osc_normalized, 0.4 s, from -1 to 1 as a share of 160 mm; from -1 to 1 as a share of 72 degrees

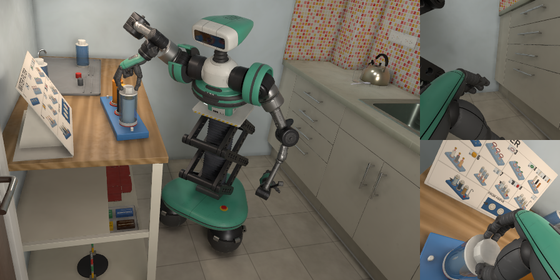R 556 -168 1035, 1 -1 -100, 61 -79 1, 42, tips 15 19 124, 24 74 125, 6 77 126, -10 41 56, -22 42 51. L -112 351 433, -77 31 -55, 60 63 -48, 96, tips 15 12 123, 21 -106 124, 4 -106 125, -13 -107 122, -28 -104 102. Base. Camera 1581 697 1532, -80 -38 -47, -48 87 12

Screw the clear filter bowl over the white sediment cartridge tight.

[-0.015, 0.007, 0.004, 0.000, 0.009, 0.585, -0.04, 0.000, -0.015, 0.000, 0.000, 0.025, 0.000, 0.000, 0.009, -0.006, 0.001, -0.007, 0.040, -0.005, -0.007, 0.034, 0.000, 0.000, 0.000, 0.000, 0.000, 0.000, -1.00, 0.000, 0.000, 0.000, 0.000, 0.000, 0.000, 0.000, 0.000, 0.000, 0.000, 0.000, 0.000, 0.000, 0.000, 0.000, 0.000, 0.000, 0.000]
